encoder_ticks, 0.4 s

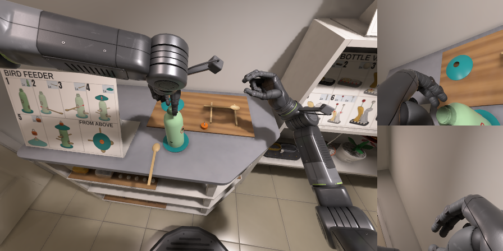R joints 36 31 -9 88 143 -53 -23, 537 -170 249, -12 99 11, 78 3 63, 17, tips 14 31 124, 23 63 125, 6 64 125, -10 40 66, -22 39 60. L joints 131 23 -110 112 78 -83 108, 491 65 197, 3 0 -100, -94 -34 -3, 36, tips 15 -21 125, 24 -72 126, 6 -73 126, -10 -41 64, -22 -40 58. Torso joints 204. Base. Camera 143 1 506, 66 2 -75, 3 -100 0
2458,2398,1941,3046,3679,1449,1785,17,14,31,124,23,63,125,6,64,125,-10,40,66,-22,39,60,3537,2305,798,3321,2939,1099,3275,36,15,-21,125,24,-72,126,6,-73,126,-10,-41,64,-22,-40,58,204,0,0,2048

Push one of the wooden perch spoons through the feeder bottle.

2458,2398,1941,3047,3679,1450,1786,18,15,31,124,23,63,125,6,64,125,-10,41,65,-21,39,60,3577,2362,825,3354,2965,1131,3160,36,15,-22,125,24,-72,126,6,-72,126,-10,-40,66,-22,-40,58,204,0,0,2048
